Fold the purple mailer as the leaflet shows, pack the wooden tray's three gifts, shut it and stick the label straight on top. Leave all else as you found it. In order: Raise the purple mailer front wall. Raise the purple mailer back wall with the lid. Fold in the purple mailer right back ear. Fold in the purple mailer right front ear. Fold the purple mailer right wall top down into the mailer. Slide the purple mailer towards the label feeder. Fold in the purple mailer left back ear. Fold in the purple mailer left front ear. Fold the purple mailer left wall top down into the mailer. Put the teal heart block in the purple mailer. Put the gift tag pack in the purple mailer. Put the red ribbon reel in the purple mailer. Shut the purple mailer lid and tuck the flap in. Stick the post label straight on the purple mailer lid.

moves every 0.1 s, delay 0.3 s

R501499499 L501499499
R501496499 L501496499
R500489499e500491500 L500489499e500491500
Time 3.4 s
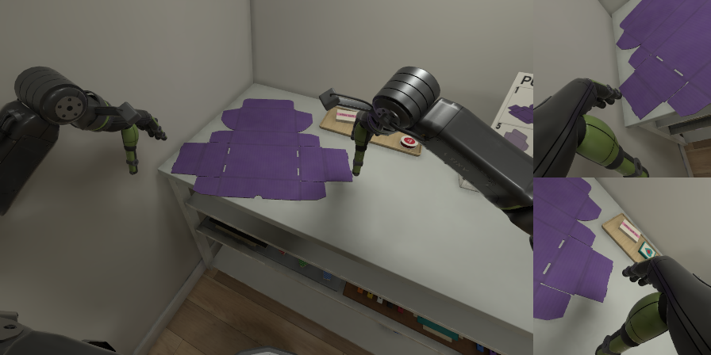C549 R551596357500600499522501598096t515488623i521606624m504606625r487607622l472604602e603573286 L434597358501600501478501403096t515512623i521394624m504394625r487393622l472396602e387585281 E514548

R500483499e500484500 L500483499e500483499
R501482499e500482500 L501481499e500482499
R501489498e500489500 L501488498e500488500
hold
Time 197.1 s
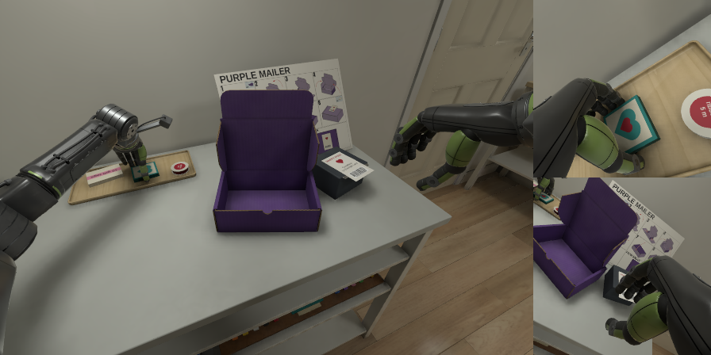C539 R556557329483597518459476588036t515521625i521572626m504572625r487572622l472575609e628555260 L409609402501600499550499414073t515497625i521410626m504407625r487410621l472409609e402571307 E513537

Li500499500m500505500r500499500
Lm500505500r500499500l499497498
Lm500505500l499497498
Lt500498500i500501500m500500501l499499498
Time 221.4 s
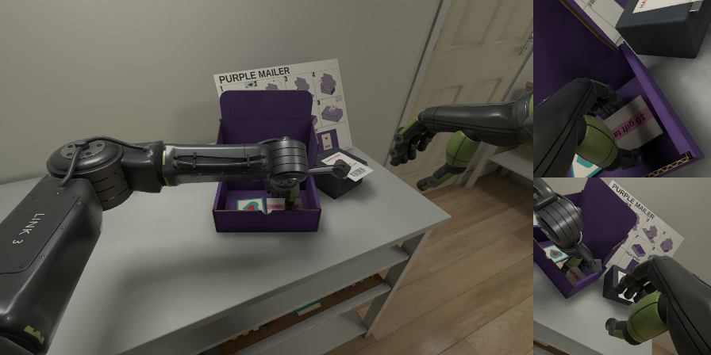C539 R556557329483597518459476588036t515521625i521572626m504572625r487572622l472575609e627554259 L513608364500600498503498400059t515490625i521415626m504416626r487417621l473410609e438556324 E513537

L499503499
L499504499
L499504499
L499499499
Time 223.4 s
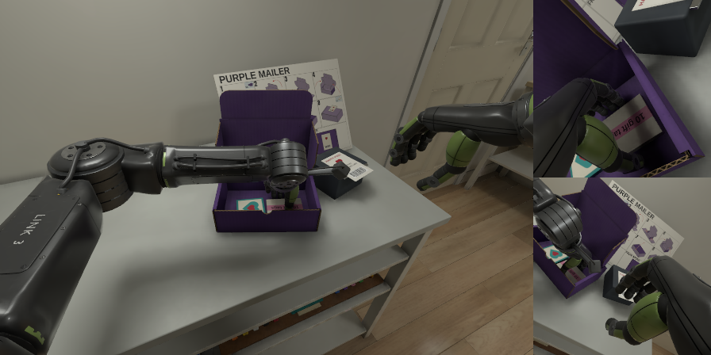C539 R556557329483597518459476588036t515521625i521572626m504572625r487572622l472575609e627554259 L513609364500600498503499400075t515498625i521409626m504407626r487408622l472407608e438556324 E513537

L499485500l500499500
L500473500m500502500
L500463500
L499460494
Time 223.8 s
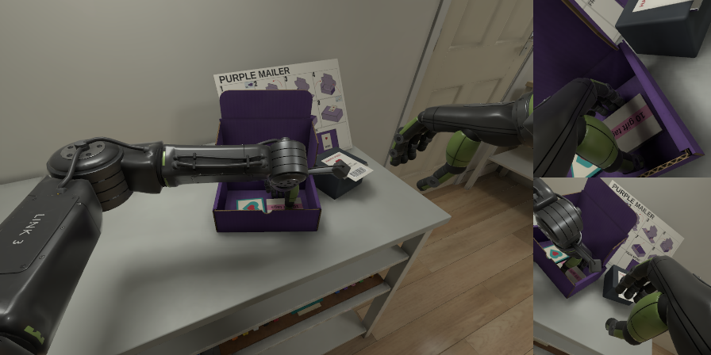C539 R556557329483597518459476588036t515521625i521572626m504572625r487572622l472575609e627554259 L513607364500600498503498400075t515498625i521409626m504407625r487408621l473407608e438555323 E513537

L499462483e499480498
L500470472e497480497
L500479463
L490488463
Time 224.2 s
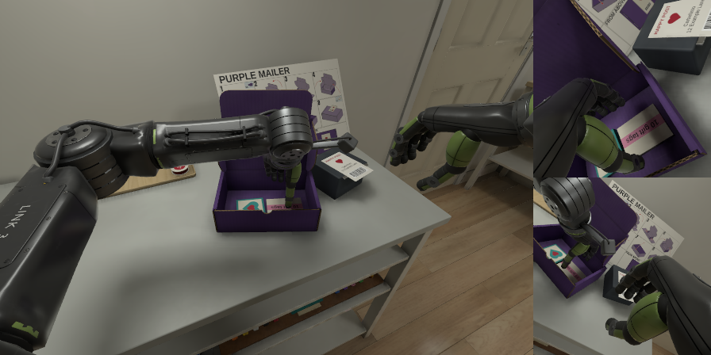C539 R556557329483597518459476588036t515521625i521572626m504572625r487572622l472575609e627554259 L513591361500600499503499400074t515498625i521409626m504408625r487408621l473408608e438548323 E513537

L470494472499501500500
L455498480499502500500
L449500483499502500500
L450500483500502500500
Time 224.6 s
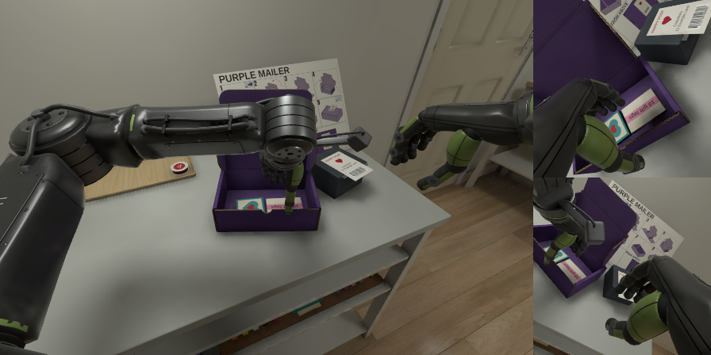C539 R556556329483597518459476588036t515521625i521572626m504572625r487572622l472575609e627554260 L508585347500600499502499400074t515498625i521409626m504408625r487408621l473408608e431543321 E513537

L451499483500502500500e449501475
L451499487499502500500
L450499495499502500500
L453500508499502501500
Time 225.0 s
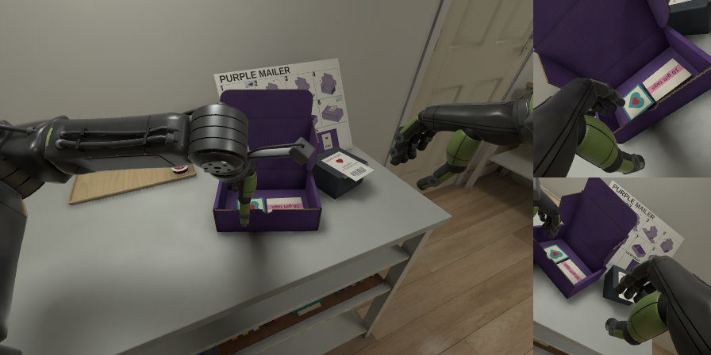C539 R556556329483597518459476588036t515521625i521572626m504572625r487572622l472575609e628554259 L487585339500600499499499400074t515498625i521409626m504408625r487408621l473408608e409545312 E513537

L462500525500503501500
L470500538
L476500545500502500500
L480499547500502500500
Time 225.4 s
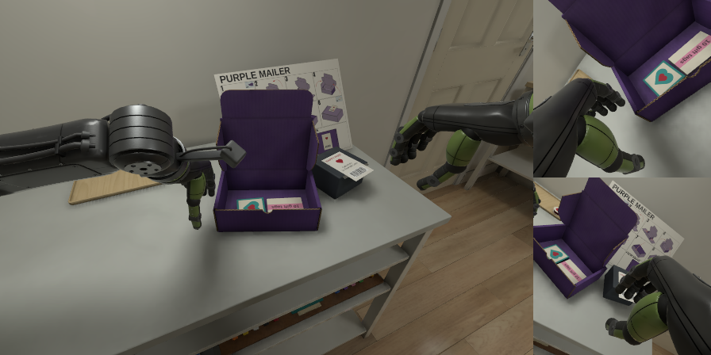C538 R556556329483597518459476588036t515521625i521572626m504572625r487572622l472575609e628554260 L467585343500600498495498400074t515498625i521409626m504408625r487408621l473408608e393549299 E513537

L481499547e504498504
L481500546501502500500e506498506
L479499546501502500500
L477499544501502500500
